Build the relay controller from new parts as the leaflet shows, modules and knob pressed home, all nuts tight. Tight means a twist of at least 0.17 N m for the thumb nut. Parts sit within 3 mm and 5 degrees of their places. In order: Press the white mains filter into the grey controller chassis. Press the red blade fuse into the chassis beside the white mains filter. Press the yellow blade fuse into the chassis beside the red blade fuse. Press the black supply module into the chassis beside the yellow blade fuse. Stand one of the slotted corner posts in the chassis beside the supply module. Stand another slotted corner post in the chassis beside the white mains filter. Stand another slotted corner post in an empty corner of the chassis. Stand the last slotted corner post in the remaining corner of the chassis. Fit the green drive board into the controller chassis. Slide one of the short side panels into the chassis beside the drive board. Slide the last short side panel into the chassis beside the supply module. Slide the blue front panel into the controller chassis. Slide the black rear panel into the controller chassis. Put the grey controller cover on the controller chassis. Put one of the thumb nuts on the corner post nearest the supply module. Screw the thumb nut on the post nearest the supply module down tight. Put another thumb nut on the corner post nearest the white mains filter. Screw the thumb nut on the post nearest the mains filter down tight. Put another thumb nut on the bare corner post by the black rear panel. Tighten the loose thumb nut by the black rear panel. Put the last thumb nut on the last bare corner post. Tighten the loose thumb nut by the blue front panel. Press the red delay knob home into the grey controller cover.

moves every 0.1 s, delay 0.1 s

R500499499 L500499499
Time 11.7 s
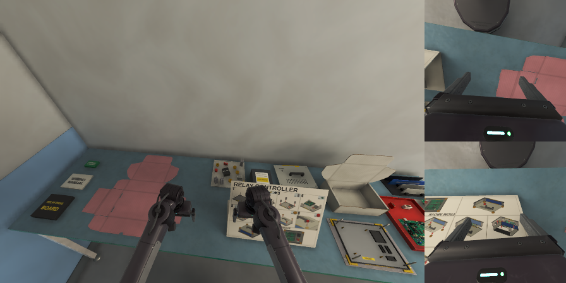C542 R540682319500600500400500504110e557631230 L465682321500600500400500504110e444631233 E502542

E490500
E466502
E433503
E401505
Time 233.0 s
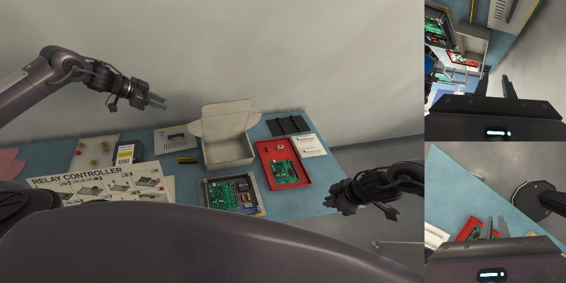C558 R610657278499600500436500423012e631553216 L456613359564574521464505593030e378559278 E510558

L515527487493505508500e511498521
L511525487494505509500e511496520
L507523488495505510500e512495521
L503522488495505510500e512494520
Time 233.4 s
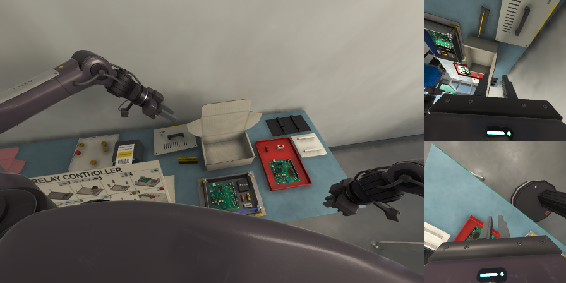C558 R610657278499600500436500423012e631553216 L462625354554584509471509595030e382558286 E510558

L499519490496504511500e512491519
L495517491497504512500e511489515
L491515493498504512500e511488516
L488512494499503512500e509488515
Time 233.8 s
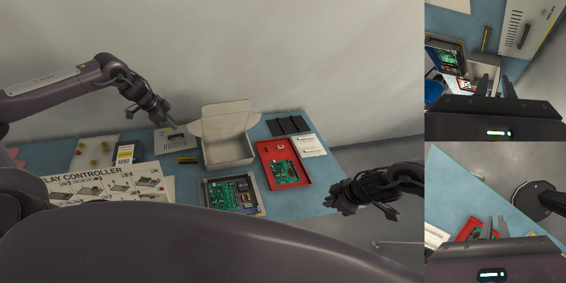C558 R610657278499600500436499423012e631553216 L460633351539592501475509596030e387553293 E510558

L486509496499502512500e510486513
L483508497499502512500e509487512
L482506498500502511500e509488509
L481505499500502510500e508486508
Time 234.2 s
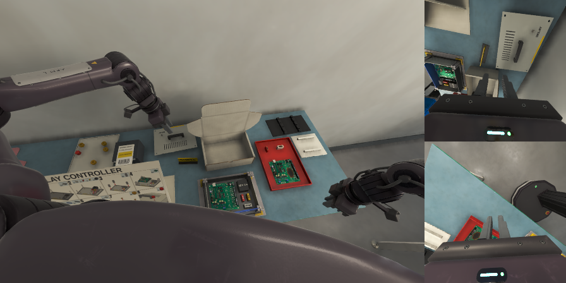C558 R610657278499600500436500423012e631553216 L453637350522598499477506597030e390548297 E510558

L481502500500501510500e509486508
L482501501500500509500e508489507
L483500500500500508500e506491505
L484499501501501507500e507491505
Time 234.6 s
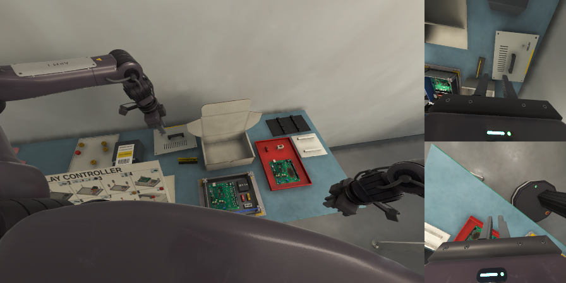C558 R610657278499600500436500423012e631553216 L445637350509600499477503597030e393542299 E510558

L486499501501501506500e507492505
L489499500500500505500e505494504
L491498500500500503500e504496503
L494499500500500502500
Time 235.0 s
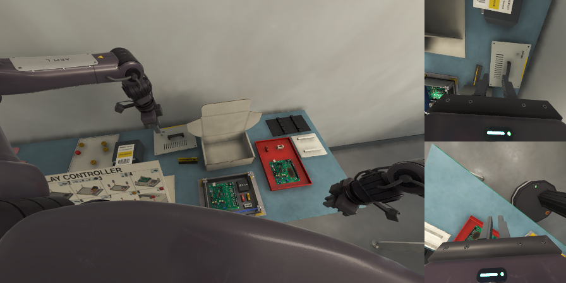C558 R610657278499600500436500423012e631553216 L440637351501600499478501597030e394539300 E510558

L497499500
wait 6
L500500499
hold
L500499499
hold
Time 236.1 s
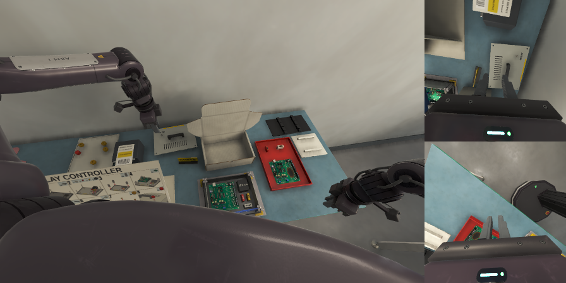C558 R610657278499600500436500423012e631553216 L440637351500600499478501597030e394539300 E510558

L500501500
L501504501
L502510505
L503518509
L506526513
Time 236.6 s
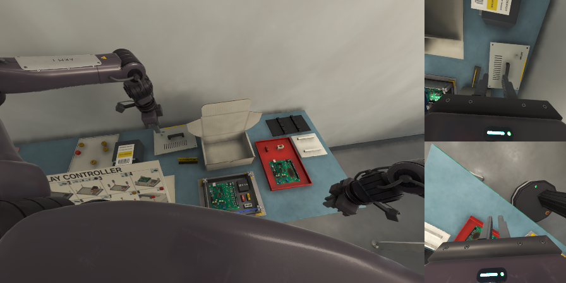C558 R610657278499600500436500423012e631553216 L441640354500600499478501597030e397541303 E510558

L508534518501500500500
L509538520
L509540521e532518521
L509537519e531521519
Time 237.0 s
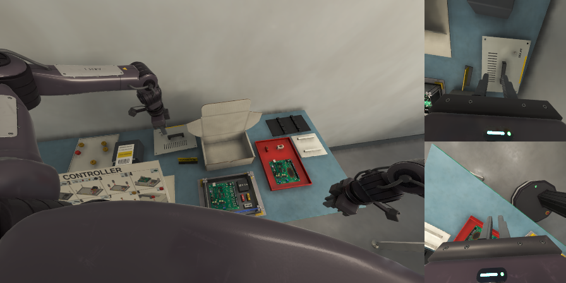C558 R610657278499600500436500423012e631553216 L444656362500600500478501597030e408549311 E510558

L507529516e526520513
L504522510
L502514505
L500508501
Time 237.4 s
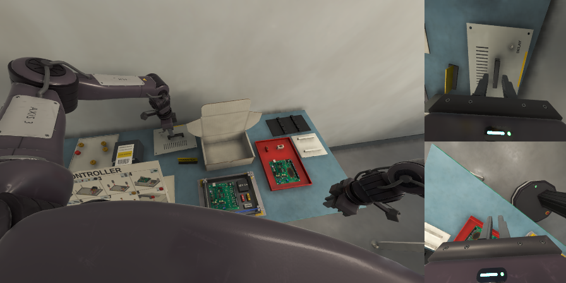C558 R610657278499600500436500423012e630553215 L447668368500600500478500597030e416555315 E510558

hold
hold
hold
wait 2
L498499500
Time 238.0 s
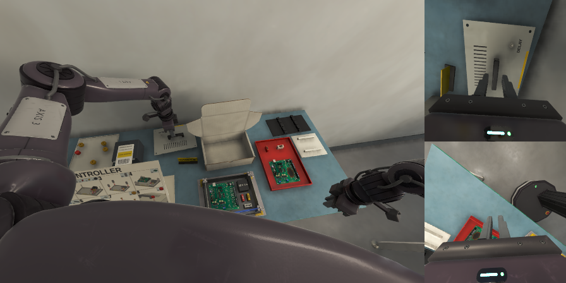C558 R610657278499600500436500423012e630553215 L447670368500600500478500597030e417556315 E510558

hold
hold
hold
L499503498500500501500
L499509498
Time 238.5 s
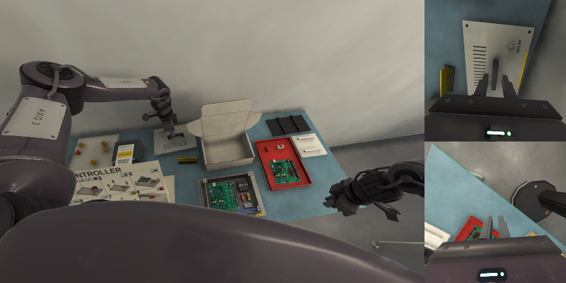C558 R610657278499600500436500423012e631553215 L447670369500600500478500597030e417556316 E510558

L499516498
L500520498
L500517499
L499511499
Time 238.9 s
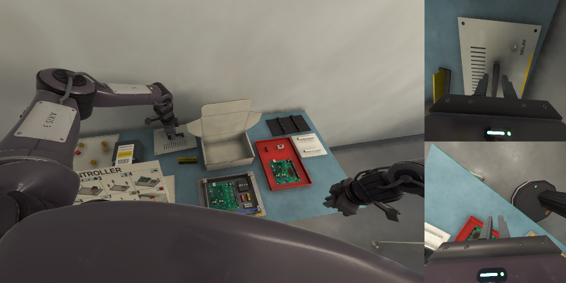C558 R610657278499600500436500423012e630553215 L447678368499600500478500597030e420561316 E510558

L499505499
L499501499
hold
L499499499500500500470
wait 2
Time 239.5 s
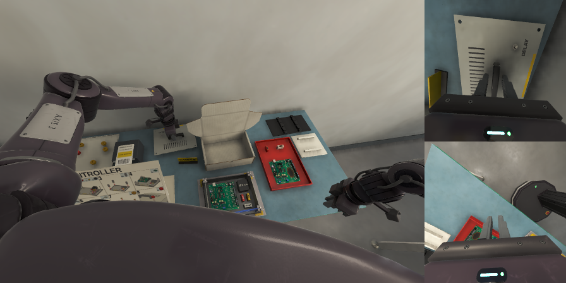C558 R610657278499600500436500423012e630553215 L447679368499600500478500597030e421562316 E510558

hold
hold
hold
hold
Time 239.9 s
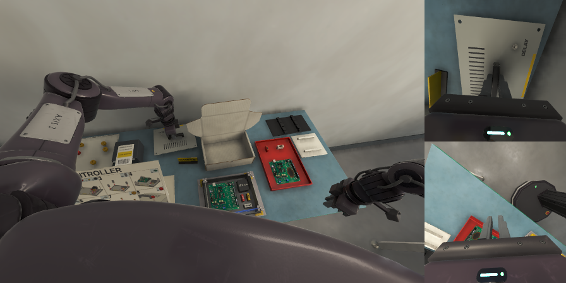C558 R610657278499600500436500423012e630553215 L447679368499600500478500597013e421562316 E510558

hold
L499494498
L498487498
L495478496
L490471492
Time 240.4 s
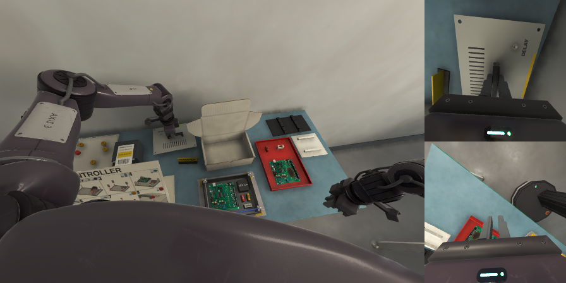C558 R610657278499600500436499423012e630553215 L446675367499600500478500597013e417559315 E510558

L484466487
L479462484
L475458483
L475455483
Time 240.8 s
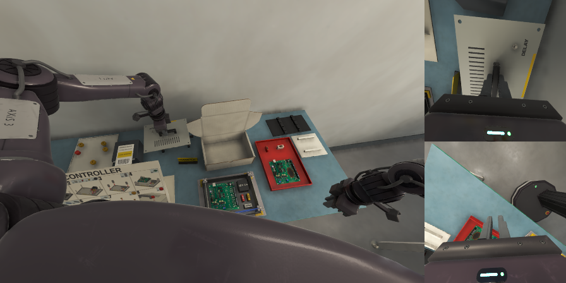C558 R610657278499600500436500423012e631553215 L438658362499600500478499597013e403549308 E510558

L479452484
L485449485
L493446487e485479483
L498444489e491479487
